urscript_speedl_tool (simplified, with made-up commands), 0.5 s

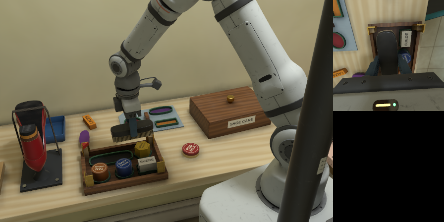R -123 637 897, 1 100 0, 29 0 -96, 44. Base. Camera 769, -1 54 84, 100 2 0

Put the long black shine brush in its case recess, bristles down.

speedl(in_tool([-0.127, -0.029, 0.081, -0.01, 0.00, 0.05]), a=5)
rq_move(163)
set_base([0.000, 0.000, 0.000])
